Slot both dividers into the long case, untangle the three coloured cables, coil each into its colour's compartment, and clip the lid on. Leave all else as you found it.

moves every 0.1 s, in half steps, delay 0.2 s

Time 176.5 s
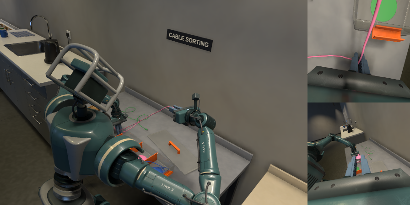C528 R532626473451523584586500550014e549648360 L460727552516597481422501437006e383642558

R552436428512502508500
R552436428511502507500
R544446437509502505500
R532462455508500504500
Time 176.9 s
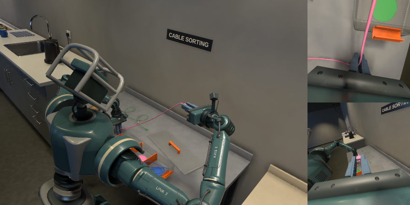C528 R543612457451513586587500549014e543643351 L460727552516597481422501437006e383642558

R518478475505500503500
R508490491
hold
hold
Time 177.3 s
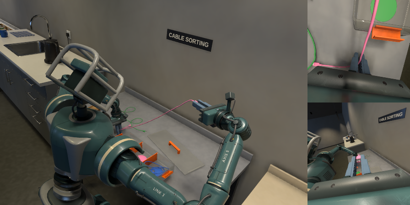C528 R550603447451507587587500549014e540641349 L460727552516597481422501437006e383642558

L500500500500500500495
hold
hold
hold
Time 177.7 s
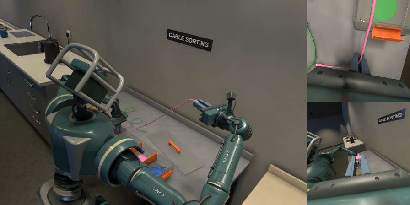C528 R550603447451507587587500549014e540641349 L460727552516597481422501437005e383642558

hold
hold
hold
hold
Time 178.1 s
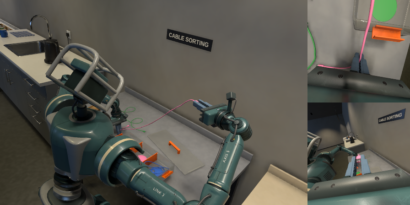C528 R550603447451507587587500549014e540641349 L460727552516597481422501437002e383642558

hold
hold
hold
R499500514 L500484497489502496500
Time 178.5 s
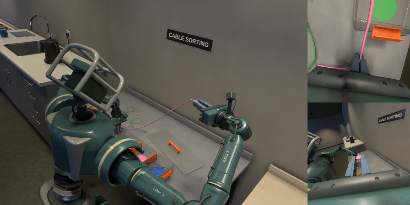C528 R550603447451507587587500549014e540641349 L460727552516597481422501437002e383642558

R494500531 L500466497478504490500
R493500550 L500446497463508481500
R492500562e538516549 L499432496454510476500
R492500569e538512554 L501420494448508473500
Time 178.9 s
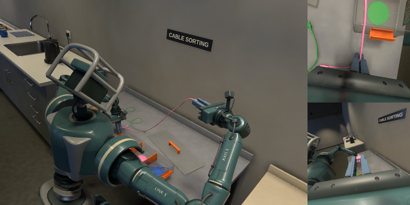C528 R549603451451507587587500549014e543643351 L460722552520593470421498439002e381642557

R491502570499500498500e537508557 L501412492447506474500
R485504572497498497500 L501400492444502479500
R480506576496496498500 L502388490442498486500
R476510577495496497500 L505374488441492495500
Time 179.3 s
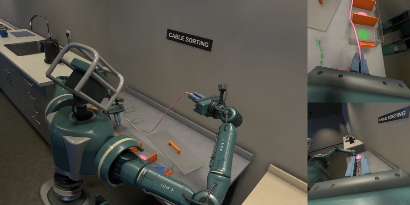C528 R547604465451508587587500549014e551646362 L460705550534570438417491445002e376643555

R472514576493494495500 L508368485442488502500
R471514574491492495500 L510364487443486506500
R469514575491492495500 L509364489442486509500
R472514570492494494500 L508372491445486509500
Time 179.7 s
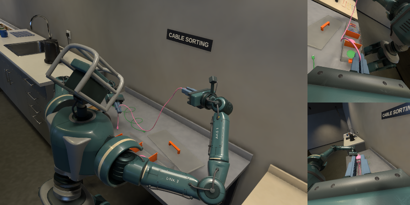C528 R542606482447513584585500553014e557646377 L461678548541538417420471447002e375644555

R474512563492494494500 L508382491450486508500
R482510547495494497500 L508410494461490506500e489482493
R487506532496496498500 L506442495474494503500
R494504515 L505472496
